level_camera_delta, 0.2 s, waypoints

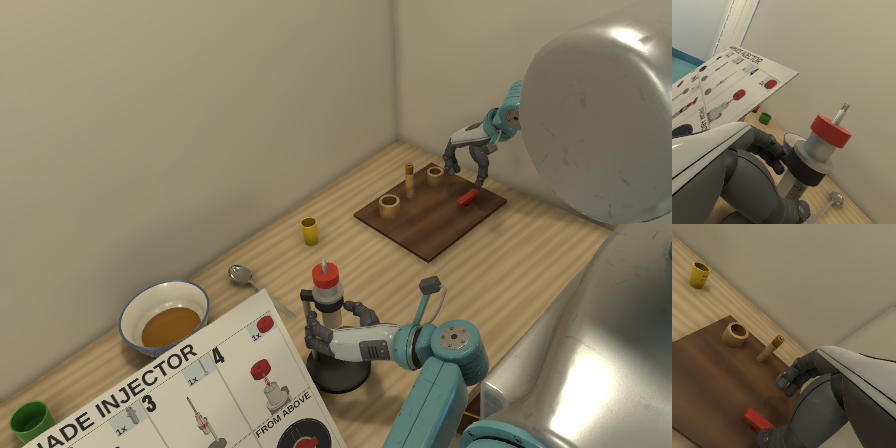R 199 757 1016, 0 100 -1, -64 1 77, 50, tips 14 14 124, 24 79 125, 6 79 125. L -74 714 622, -42 33 85, 90 1 44, 44, tips 16 -17 125, 24 -76 126, 7 -77 125. Base. Camera 857, -6 65 76, 100 10 0

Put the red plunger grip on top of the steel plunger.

R508519513501495500501t499499500i500501500m500500500 L500500500500500500499t500501500i500499500m500501499 B500500500
